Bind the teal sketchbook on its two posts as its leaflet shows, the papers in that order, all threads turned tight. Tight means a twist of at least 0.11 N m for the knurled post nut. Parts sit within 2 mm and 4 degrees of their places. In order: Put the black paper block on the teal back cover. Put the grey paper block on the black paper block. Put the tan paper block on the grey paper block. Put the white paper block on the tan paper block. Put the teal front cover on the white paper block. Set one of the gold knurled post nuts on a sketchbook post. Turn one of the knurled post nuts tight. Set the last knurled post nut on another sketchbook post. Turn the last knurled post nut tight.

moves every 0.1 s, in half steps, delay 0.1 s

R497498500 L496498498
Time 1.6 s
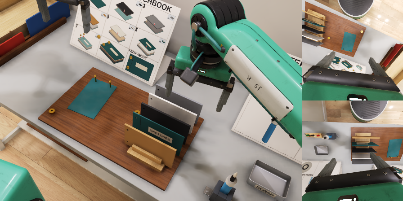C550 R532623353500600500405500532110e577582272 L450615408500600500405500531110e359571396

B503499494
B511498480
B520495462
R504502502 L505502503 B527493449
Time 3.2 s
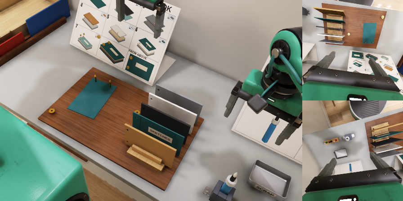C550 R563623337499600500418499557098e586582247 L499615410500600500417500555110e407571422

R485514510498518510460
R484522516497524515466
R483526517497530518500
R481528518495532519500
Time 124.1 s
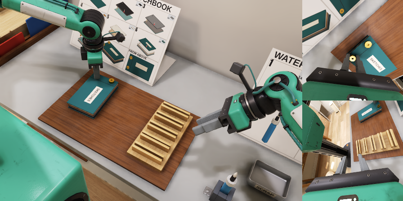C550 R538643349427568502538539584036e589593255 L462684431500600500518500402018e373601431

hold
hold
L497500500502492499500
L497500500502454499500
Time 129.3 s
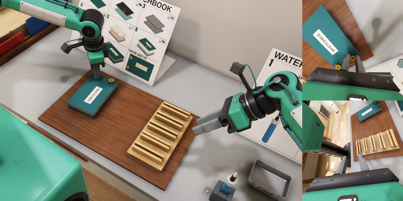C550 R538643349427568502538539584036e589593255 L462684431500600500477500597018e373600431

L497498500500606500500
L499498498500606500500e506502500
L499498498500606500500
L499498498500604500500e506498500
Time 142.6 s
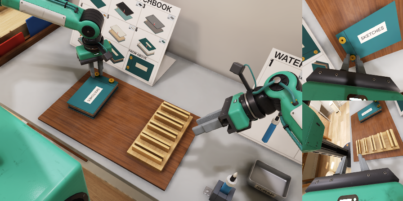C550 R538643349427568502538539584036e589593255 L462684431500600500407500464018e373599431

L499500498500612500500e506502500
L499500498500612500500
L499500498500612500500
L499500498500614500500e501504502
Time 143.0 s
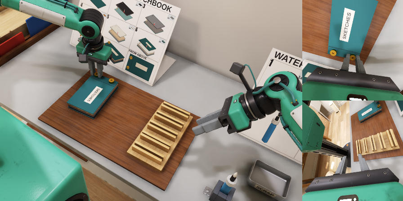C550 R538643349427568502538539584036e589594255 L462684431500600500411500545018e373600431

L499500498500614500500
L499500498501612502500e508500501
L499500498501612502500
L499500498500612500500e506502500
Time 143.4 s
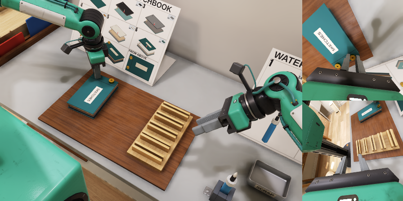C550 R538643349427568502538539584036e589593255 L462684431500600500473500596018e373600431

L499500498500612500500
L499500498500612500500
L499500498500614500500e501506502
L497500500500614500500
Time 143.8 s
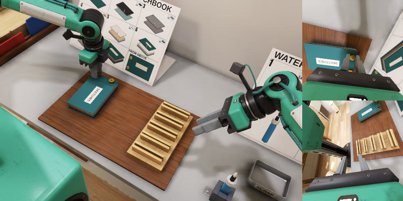C550 R538643349427568502538539584036e589593255 L462684431500600500553500585018e373601431

L497500500500614500500e506498500
L499500498500612500500
L499500498500612500500
L499500498500614500500e506500500
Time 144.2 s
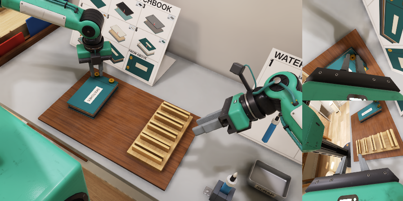C550 R538643349427568502538539584036e589593255 L462684431500600500598500517018e373601431

L499500498500614500500
L499500498500614500500
L499500498500614500500e506502500
L499500498502612499500
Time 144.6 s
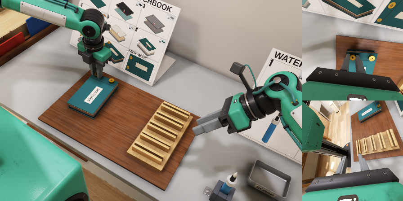C550 R538643349427568502538539584036e589593255 L462684431500600499579500438018e373601431

L499500498502614499500
L499500498500588500500e501504502
L499500498500544500500
hold
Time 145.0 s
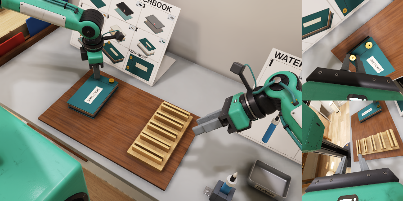C550 R538643349427568502538539584036e589593255 L462684431500600500520500402018e373602431

hold
hold
L499500498500500500508
hold
hold
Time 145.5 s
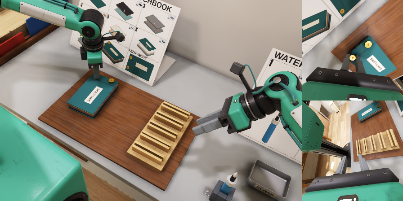C550 R538643349427568502538539584036e589593255 L462684431500600500519500402021e373602431

hold
L499496498500476500500
L499496498499434498500e500498500
L500498500499404498500
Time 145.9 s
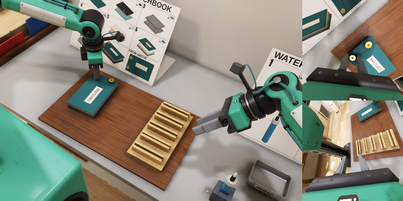C550 R538643349427568502538539584036e589593255 L462684431500600500525500403026e373602431

L498498501500394500500e503498500
L497500500501392502500
L499498498500390500500e506498500
L499498498500392500500
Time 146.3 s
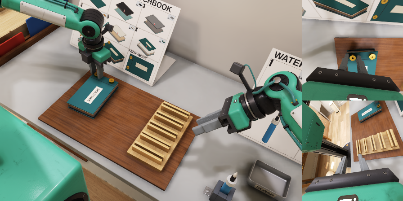C550 R538643349427568502538539584036e589593255 L462684431500600500584500445026e373601431

L499498498500394500500
L499500498500394500500e506500500
L499498498500392500500
L499498498500392500500
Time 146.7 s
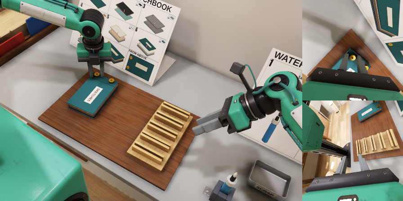C550 R538643349427568502538539584036e589593255 L462684431500600500598500521026e373601431

L497498500500392500500e506498500
L497498500500392500500
L499498498500392500500
L499500498500392500500e506498500
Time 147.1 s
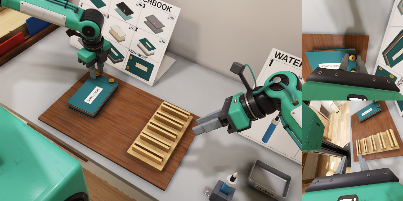C550 R538643349427568502538539584036e589593255 L462684431500600500553500585026e373601431

L499498498500394500500
L499498498500392500500
L499498498500392500500e506498500
L498498501500394500500
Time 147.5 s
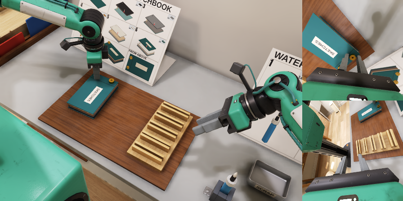C550 R538643349427568502538539584036e589593255 L462684431500600500477500597026e373601431

L500498500500392500500
L499500498500392500500e506498500
L499498498500392500500
L499496498500394500500
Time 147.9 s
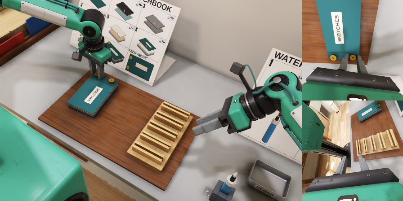C550 R538643349427568502538539584036e589593255 L462684431500600500414500551026e374600431

L497500497500394500500e506500500
L499500498502394499500
L499498498502392499500
L499498498500414500500
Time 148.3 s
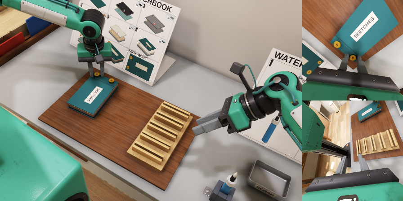C550 R538643349427568502538539584036e589593255 L462684431500600500403500476026e374599431

L499498498500458500500e508498501
hold
hold
hold
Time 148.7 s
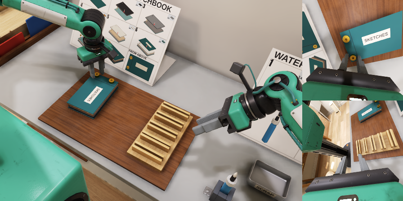C550 R538643349427568502538539584036e589593255 L462684431499600500420500441026e374599431

L497500500499502498489
hold
L499498498
hold
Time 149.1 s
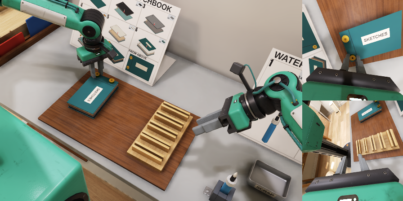C550 R538643349427568502538539584036e589593255 L462684431500600499419500441019e374599431

L499498498500522500500
L499498498500566500500
L499498498502596499500e506500500
L499498498500606500500
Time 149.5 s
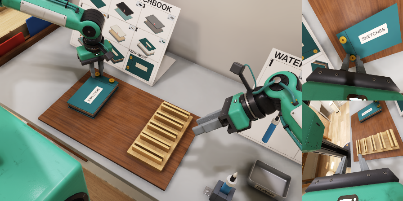C550 R538643349427568502538539584036e589593255 L462684431500600499408500460019e374600431

L499498498500608500500
L499498498500608500500e506502500
L499498498500608500500
L499498498500608500500
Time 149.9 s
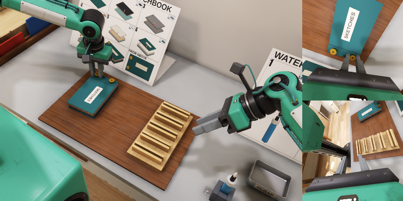C550 R538643349427568502538539584036e589593255 L462684431500600500407500537019e374600431

L499498498500608500500e506502500
L499498498500608500500
L499498498500608500500e506500500
L499498498500608500500
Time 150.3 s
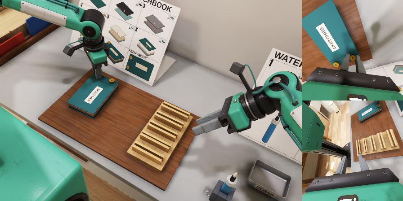C550 R538643349427568502538539584036e589594255 L462684431500600500462500592019e374600431

L499498498500608500500
L499498498500610500500e501504502
L499498498500608500500
L499498498500608500500e506498500
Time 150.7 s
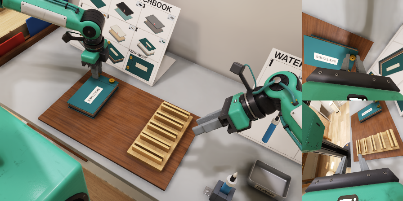C550 R538643349427568502538539584036e589593255 L462684431500600500540500592019e373601431

L499498498500608500500
L499498498500606500500e506502500
L499498498500584500500
L497498500500542500500
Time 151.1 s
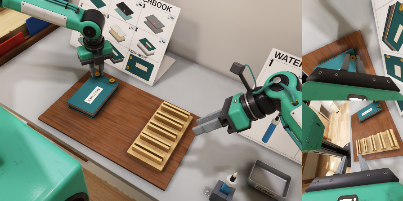C550 R538643349427568502538539584036e589593255 L462684431500600500593500536019e374601431

L497498500500512500500
hold
hold
L499498498500500500490
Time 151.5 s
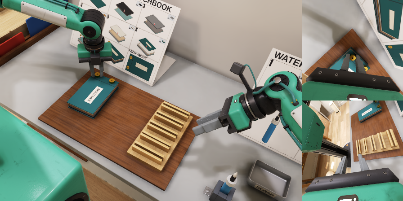C550 R538643349427568502538539584036e589593255 L462684431500600500598500518019e374601431

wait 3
L499500498
L499502498
L499502498500518500500
L499502498500552500500e506500500
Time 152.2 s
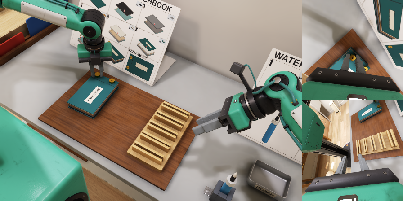C550 R538643349427568502538539584036e589593255 L462684431500600500598500518019e374601431

L499502498500558500500
L499502498500534500500
hold
hold
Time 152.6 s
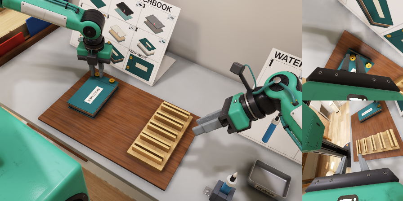C550 R538643349427568502538539584036e589593255 L462684431500600500599500487019e374601431

L497502500500534500500
L497502500500564500500
L499502498500548500500e506500500
L499502498500518500500
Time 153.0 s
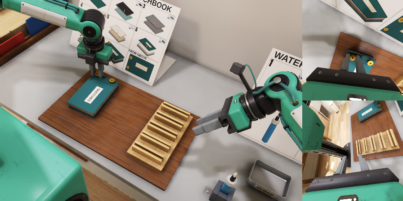C550 R538643349427568502538539584036e589593255 L462684431500600500593500464019e373602431

hold
hold
L497502500500536500500
L497502500500564500500
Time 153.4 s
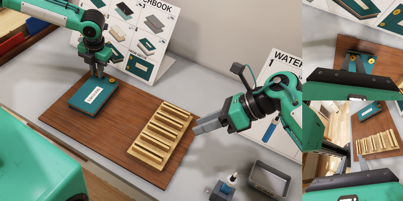C550 R538643349427568502538539584036e589594255 L462684431500600500590500457019e374601431

L497502500500550500500
L499502498500520500500
hold
hold
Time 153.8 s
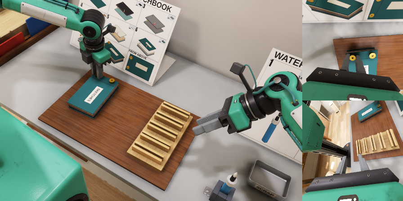C550 R538643349427568502538539584036e589594255 L462684431500600500573500431019e373602431

L499502498500536500500e506498500
L497502500500564500500
L497502500500548500500
L497502500500520500500
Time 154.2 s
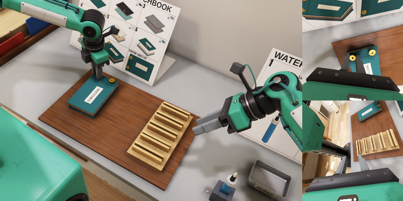C550 R538643349427568502538539584036e589594255 L462684431500600500555500416019e373602431

hold
hold
L499502498500534500500e506496500
L499502498500564500500
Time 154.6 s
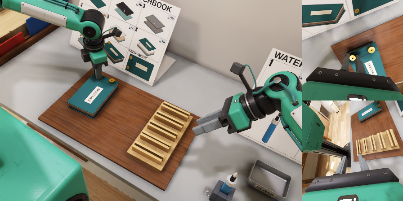C550 R538643349427568502538539584036e589594255 L462684431500600500547500412019e373602431

L499502498500550500500
L496502498500518500500
hold
hold
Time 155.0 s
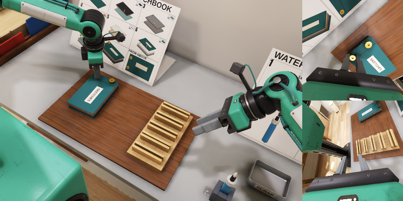C550 R538643349427568502538539584036e589594255 L462684431500600500518500402019e373601431

L497502500500500500510
L499502498500500500507
hold
hold
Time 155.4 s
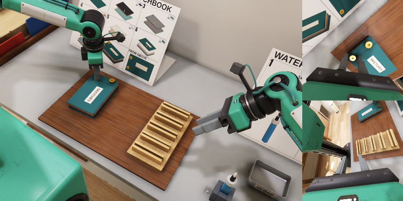C550 R538643349427568502538539584036e589594255 L462685431500600500518500402027e373602431

L497498500500480500500
L497498500500442500500
L499498498500414500500e506496500
L499498498500406500500
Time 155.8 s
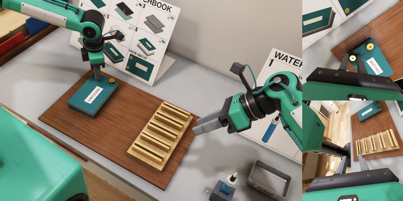C550 R538643349427568502538539584036e589594255 L462685431500600500536500407026e373602431

L499498498500406500500
L499498498500406500500
L499498498500404500500e506496500
L499498498502406499500
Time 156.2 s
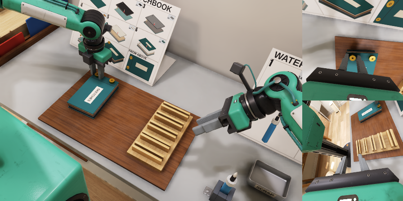C550 R538643349427568502538539584036e589594255 L462685431500600500588500452026e373602431

L499498498502406499500
L499498498500406500500
L497498500500406500500e508498501
L497498500500406500500
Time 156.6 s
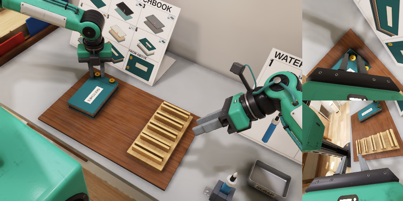C550 R538643349427568502538539584036e589593255 L462684431500600500598500520026e373602431

L499498498500426500500
L499500498500462500500
hold
hold
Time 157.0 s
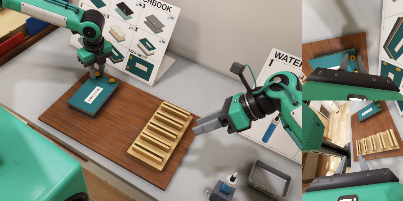C550 R538643349427568502538539584036e589593255 L462685431500600500576500565026e374601431

L499498498500502500474
hold
hold
hold
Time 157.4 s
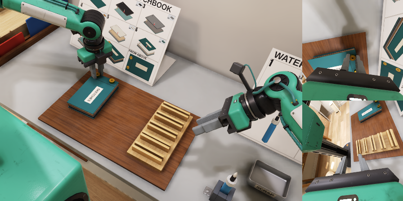C550 R538643349427568502538539584036e589593255 L462685431500600500576500565018e374601431

hold
L499500498
L499502498500506500500
L499502498500534500500
L497502500500560500500e506498500
L497502500500548500500
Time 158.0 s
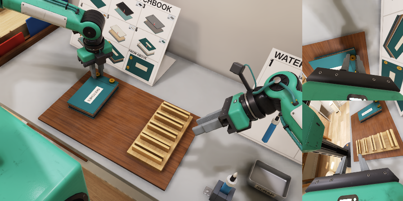C550 R538643349427568502538539584036e589593255 L462685431500600500582500557018e374602431

hold
L499502498500504500500
hold
L499502498500506500500
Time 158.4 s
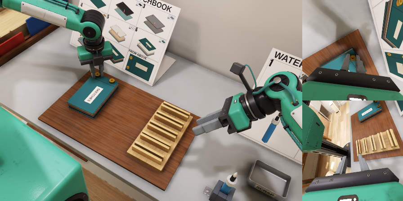C550 R538643349427568502538539584036e589593255 L462685431500600500592500538018e374601431

L499502498500536500500
L497502500500560500500
L497502500500546500500
hold
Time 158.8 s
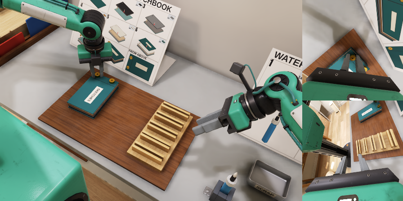C550 R538643349427568502538539584036e589593255 L462685431500600500599500516018e374601431

L499502498500504500500
hold
L499502498500506500500
L499502498500536500500e506498500
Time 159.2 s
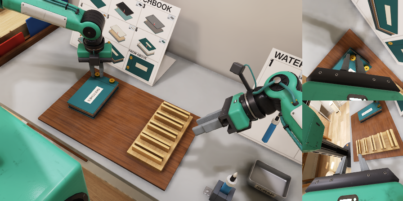C550 R538643349427568502538539584036e589593255 L462685431500600500600500508018e374602431

L499502498500562500500
L499502498500546500500
L499502498500518500500
hold
